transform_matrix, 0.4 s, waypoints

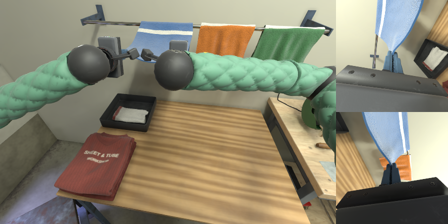R 664 -38 1325, 96 -13 -24, 24 -4 97, 3. L 693 159 1326, 96 -14 -23, -23 3 -97, 3. Base. Head 0 41. Camera 148 2 1532, 75 0 -66, 0 -100 0
right matrix: 0.139 0.236 0.962 0.664 0.990 -0.035 -0.134 -0.038 0.002 0.971 -0.239 1.325; gripper: 0.003
left matrix: -0.140 -0.228 0.963 0.693 -0.990 0.031 -0.136 0.159 0.001 -0.973 -0.231 1.326; gripper: 0.003
base: 0.000 0.000 0.000
head: 0.002 0.716

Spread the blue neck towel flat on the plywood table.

right matrix: 0.146 0.455 0.878 0.628 0.989 -0.068 -0.129 -0.035 0.001 0.888 -0.460 1.378; gripper: 0.000
left matrix: -0.140 -0.450 0.882 0.656 -0.990 0.059 -0.127 0.162 0.005 -0.891 -0.454 1.378; gripper: 0.000
head: 0.005 0.717
